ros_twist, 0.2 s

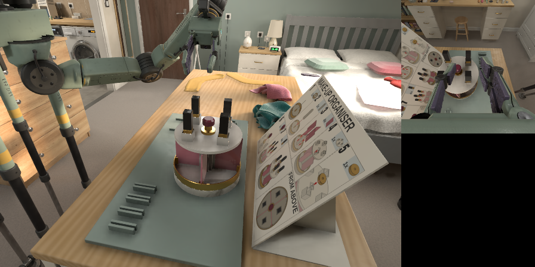R 736 -16 306, 2 -83 -56, -100 -2 0, 50. Base. Camera 860 -587 458, -17 84 -52, 98 21 1

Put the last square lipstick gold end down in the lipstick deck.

twist: {linear: {x: -0.004, y: 0.150, z: 0.080}, angular: {x: 0.00, y: 0.00, z: 0.00}}
gripper: {position: 0.070}
cmd_vel: {linear: {x: 0.000, y: 0.000}, angular: {z: 0.00}}
